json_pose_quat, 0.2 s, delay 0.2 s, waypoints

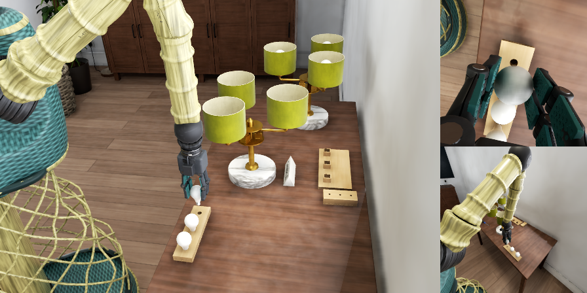R 497 -380 115, -1 0 -100, 73 -69 0, 42. Base. Camera 143 -1369 937, 35 77 -53, 89 -46 -7
{"arm": {"position": [0.497, -0.380, 0.115], "rotation": [0.000, -0.919, -0.395, 0.004], "gripper": 0.042}, "base": [0.000, 0.000, 0.000]}

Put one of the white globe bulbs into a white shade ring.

{"arm": {"position": [0.499, -0.379, 0.127], "rotation": [0.004, -0.919, -0.395, 0.001], "gripper": 0.040}}
